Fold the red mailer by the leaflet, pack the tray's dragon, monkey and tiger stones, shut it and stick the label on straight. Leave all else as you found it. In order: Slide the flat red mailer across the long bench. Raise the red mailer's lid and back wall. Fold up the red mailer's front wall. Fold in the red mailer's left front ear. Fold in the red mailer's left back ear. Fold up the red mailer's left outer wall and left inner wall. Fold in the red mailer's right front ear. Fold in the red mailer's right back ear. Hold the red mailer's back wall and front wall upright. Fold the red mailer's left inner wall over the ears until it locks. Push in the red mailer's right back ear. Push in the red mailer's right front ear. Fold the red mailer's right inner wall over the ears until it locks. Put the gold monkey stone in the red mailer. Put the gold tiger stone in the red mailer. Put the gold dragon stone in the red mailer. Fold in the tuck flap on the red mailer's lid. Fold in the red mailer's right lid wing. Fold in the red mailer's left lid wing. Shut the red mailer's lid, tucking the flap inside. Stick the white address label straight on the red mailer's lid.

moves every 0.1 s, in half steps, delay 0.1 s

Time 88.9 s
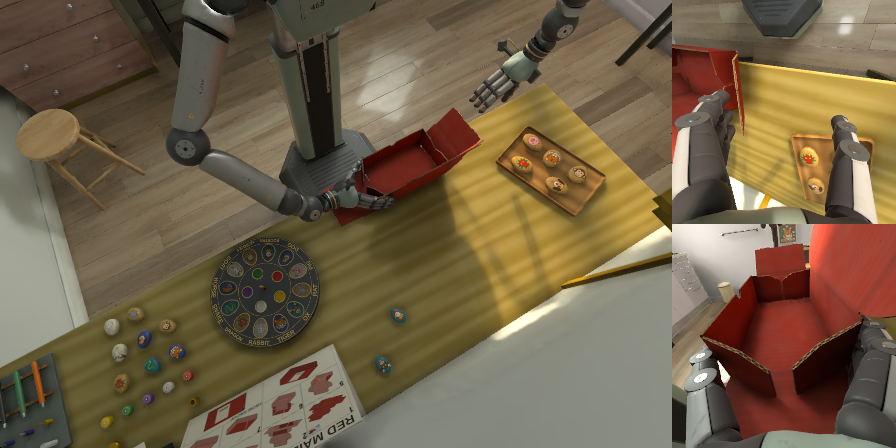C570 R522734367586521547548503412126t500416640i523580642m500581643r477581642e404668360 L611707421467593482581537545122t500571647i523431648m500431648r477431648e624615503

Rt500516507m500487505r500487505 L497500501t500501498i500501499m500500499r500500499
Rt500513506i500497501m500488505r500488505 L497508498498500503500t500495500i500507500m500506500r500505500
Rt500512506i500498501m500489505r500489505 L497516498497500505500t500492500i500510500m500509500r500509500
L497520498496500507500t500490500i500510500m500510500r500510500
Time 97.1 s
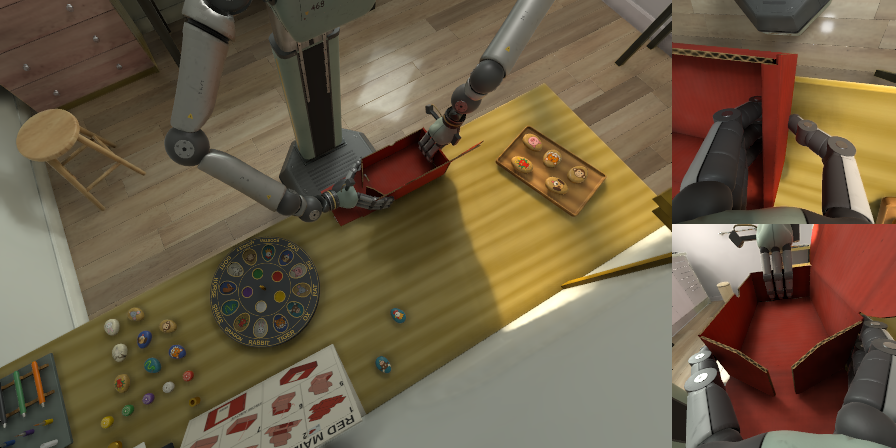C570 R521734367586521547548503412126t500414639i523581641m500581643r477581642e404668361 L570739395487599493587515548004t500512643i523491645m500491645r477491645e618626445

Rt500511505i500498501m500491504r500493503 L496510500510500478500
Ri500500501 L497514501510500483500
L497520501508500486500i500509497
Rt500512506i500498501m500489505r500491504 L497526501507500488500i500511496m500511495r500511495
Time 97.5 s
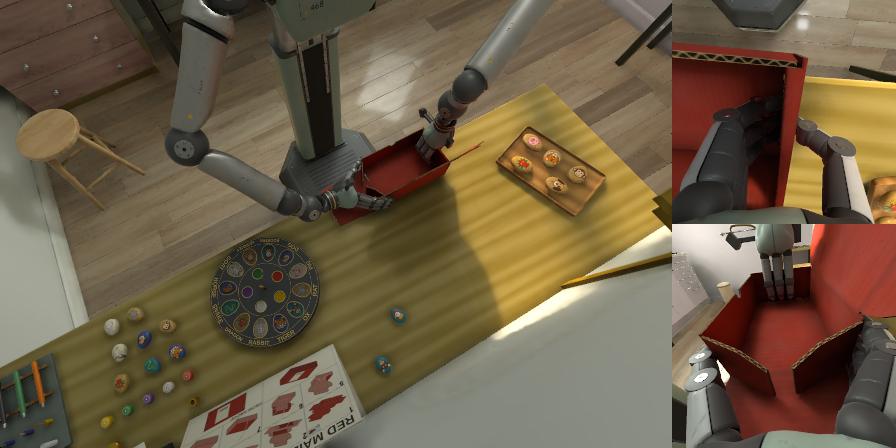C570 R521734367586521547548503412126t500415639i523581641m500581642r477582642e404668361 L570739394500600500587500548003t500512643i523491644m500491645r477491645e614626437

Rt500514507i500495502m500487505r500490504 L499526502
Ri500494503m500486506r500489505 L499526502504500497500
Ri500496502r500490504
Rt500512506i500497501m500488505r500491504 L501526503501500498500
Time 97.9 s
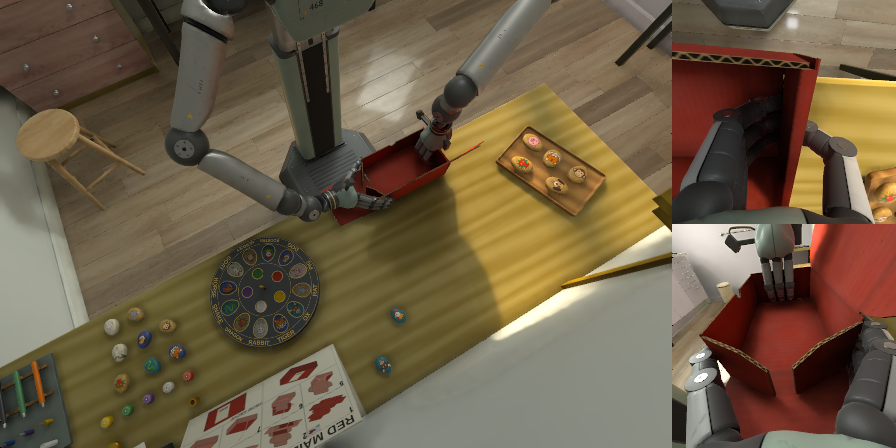C570 R521734367586521547548503412126t500415639i523580642m500581643r477581642e404668361 L569739394506600503587494548003t500513642i523492644m500492644r477492644e610626432

Rt500511505i500498500m500489504r500493503
Rt500510505i500499500m500490504r500494503
Rt500509505m500491504 L502500501500500500500
Ri500499501
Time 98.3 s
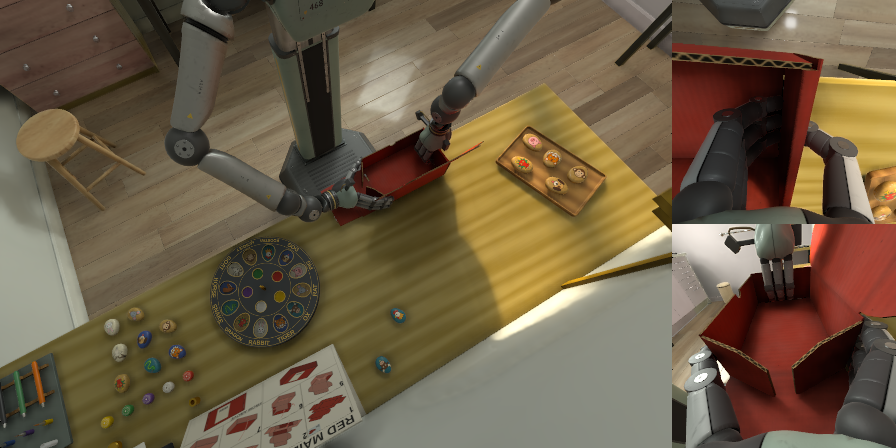C570 R521734367586521547548503412126t500415639i523580641m500581643r477581642e404668361 L569740394506600503587493548003t500513642i523492644m500492644r477492644e610626432

hold
Rr500495502
L499498502
hold
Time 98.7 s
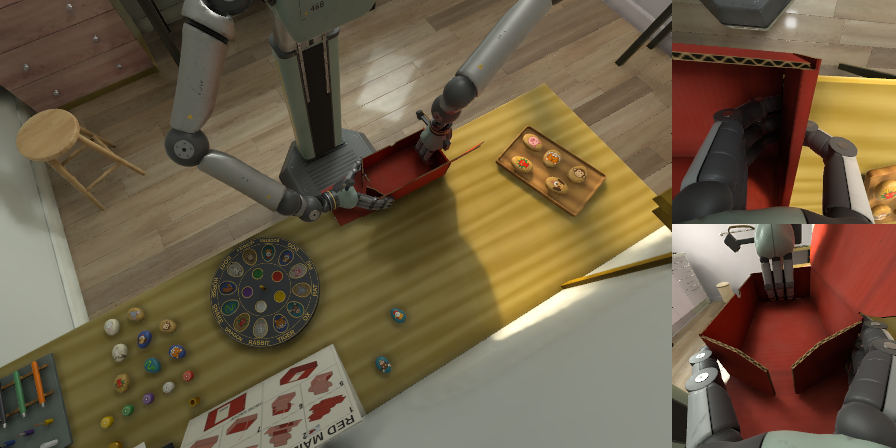C570 R521734367586521547547503412126t500414639i523581642m500581643r477581642e404668361 L570739394506600503587493548004t500513642i523492645m500492644r477492644e611626432

Ri500497502
hold
hold
L499498502
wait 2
Ri500496502
Rt500508504i500499500m500494503r500496502 Lt500485494i500507498m500507498r500507498
Rt500507503i500501499m500496501r500497501 Lt500497499i500501500m500501500r500501500
Rt500506503i500502498m500497501r500498501 Lt500501500i500499500m500499500r500499500
Ri500501500
Rt500509504i500497501m500493503r500494503 Lt500500499i500499499m500499499r500499499
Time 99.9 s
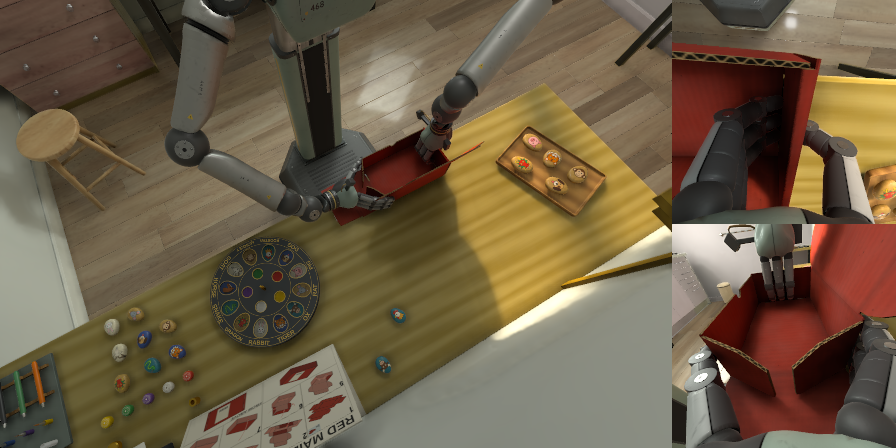C570 R521734367586521547548503412126t500415639i523582641m500582642r477582642e404668361 L570739394506600503587493548006t500515643i523491645m500491645r477490645e611626432

Rt500515507m500489505r500490505 L501500503t500500499i500499500m500499500r500499500
Rt500518508i500495502m500487506r500488505 Lt500500499i500498500m500498500r500498500
Rt500519508i500495502m500486506r500487505 Lt500500499i500498500
L500504504497500501500m500498500
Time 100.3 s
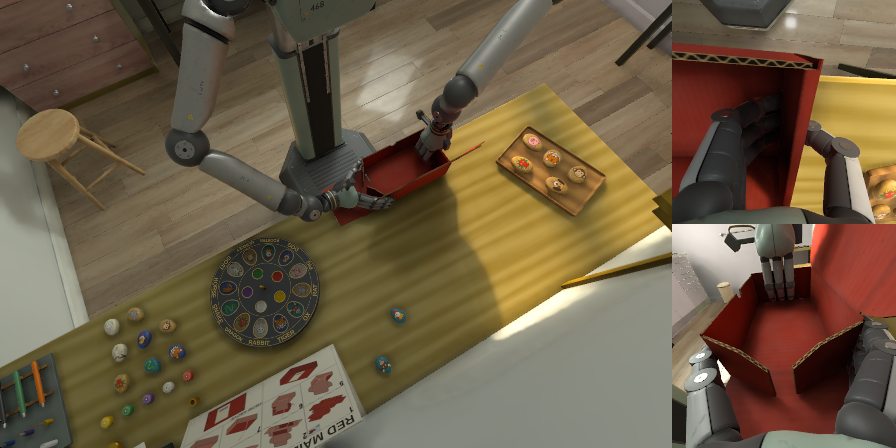C570 R522734367586521547548503412126t500416640i523581641m500581642r477582642e404668361 L570739394506600503587493548010t500516643i523489645m500489645r477489645e611626432

Rt500516507i500496502m500487505r500489505 L499514506490500501500m500499500
Ri500497502 L497516510482502504500m500501500
Rt500515507 L497508514471504507500i500500501
Rt500513506m500488505r500490504 L497500517464504507500t500498499i500499502
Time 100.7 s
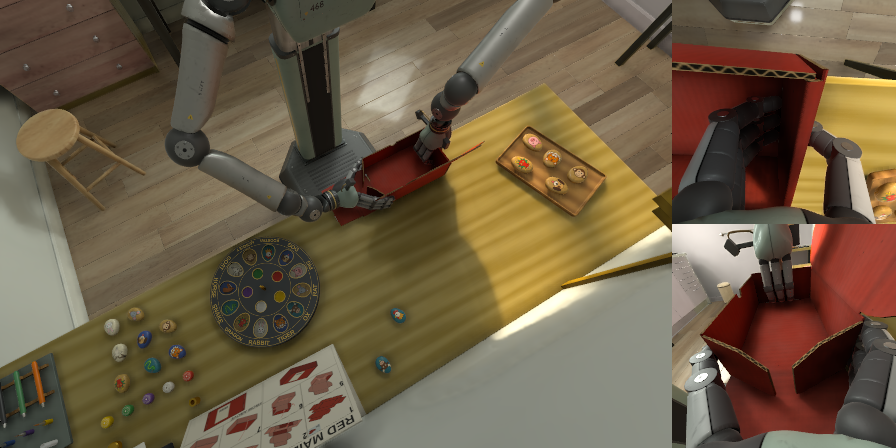C570 R522734367586521547548503412126t500416640i523580642m500581642r477581642e404668361 L569740394505600496588498548011t500518643i523489643m500489644r477488645e613627436

Rt500512506m500489505r500491504 L498496520460504505500t500497499i500498503m500499500
Rt500511505i500498501m500491504r500492503 L496492519463504505500t500504502i500492504m500498502r500499502
Rt500510505i500499500r500494502 L497492514470504504500m500501502r500501502
Rt500506503m500495502r500496501 L498494508480504503500
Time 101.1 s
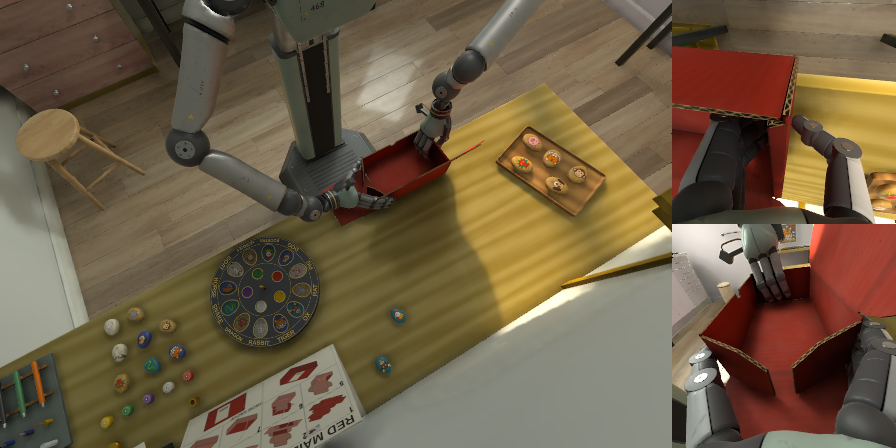C570 R522734367586521547548503412126t500415639i523580642m500580643r477581643e404668360 L569739396500595469589515544012t500518643i523488645m500488645r477487645e622629456

Rt500501501i500499500m500499500r500500501 L501496503490502501500i500498500m500498500r500504500
R498500499t500499500i500501500m500501500r500501500 Lr500505500
Rm500501500 Lt500498499i500502499m500503499r500502499
Rt500500499i500502499m500501499r500501499 Lt500490496i500506498m500508498r500505497
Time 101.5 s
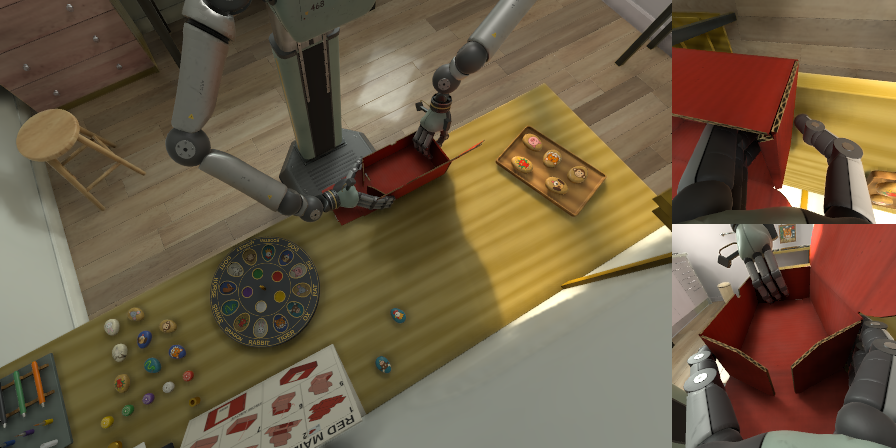C570 R522734367586521547548503412126t500413638i523580642m500581642r477582642e404668360 L569738397498592461589519541018t500522645i523483647m500486647r477488647e624631463

Rt500500499m500501499 L498498503t500482493i500510497m500512496r500509496
Rt500496497i500504497m500504497r500504497 Lt500480492i500510497m500511496r500510496
Rt500492494i500511493m500510492r500509493 Li500508498r500509497
Rt500490491i500517489m500512491r500512491 Lm500509497r500509496
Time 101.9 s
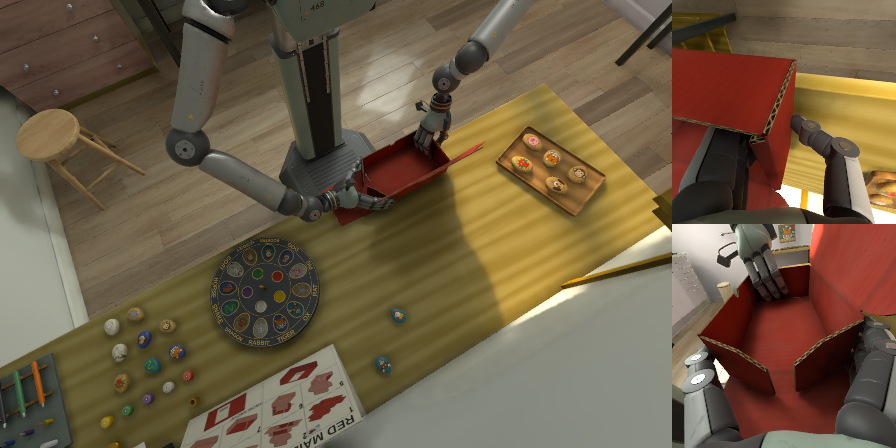C570 R522734367586521547548503412126t500412637i523583640m500584641r477583641e404668361 L569738397498592461589519541005t500515642i523490644m500492645r477492645e624631464

Rt500493493i500512492m500510493r500510493 Lt500486494r500510496
Rt500496496i500505497
Rt500498499i500501500 Lm500510496
Rm500502499
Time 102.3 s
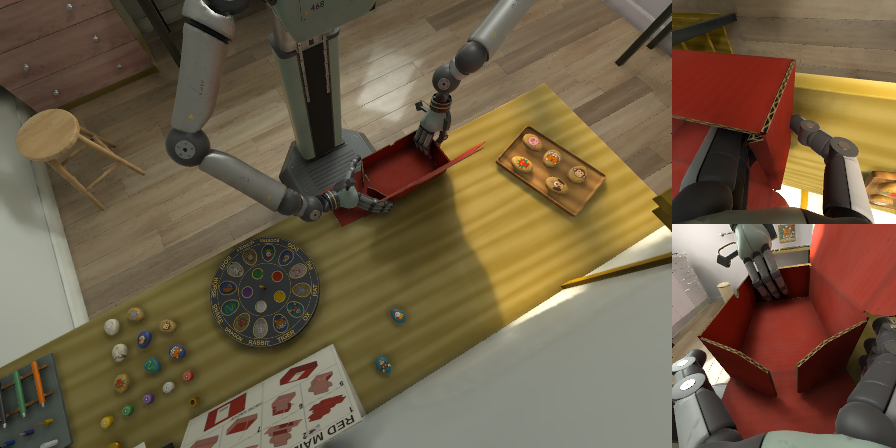C570 R522734367586521547548503412126t500403630i523596633m500594633r477594634e404668361 L569738397498592461589519541004t500514643i523491644m500492645r477493645e624631464

Ri500499500
R492498498i500499500
R473494487
R454488479488498500500
